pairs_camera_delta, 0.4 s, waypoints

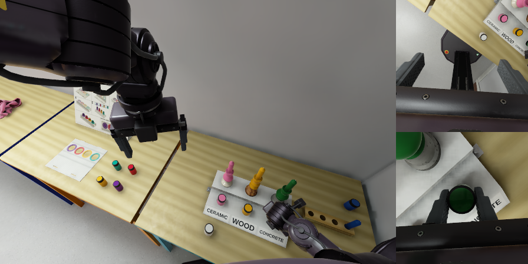R 323 357 707, 33 46 82, 53 63 -57, 36. L -93 36 389, 0 66 75, 99 -12 11, 110. Base. Camera 1651, 0 -66 -75

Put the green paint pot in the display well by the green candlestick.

R: position x=+0 y=+12 z=+15 rotation rx=+0.0 ry=-0.1 rz=+0.0 grip=-8 | L: position x=+0 y=+0 z=+0 | base forward=+0 left=+0 turn_left=+0.0
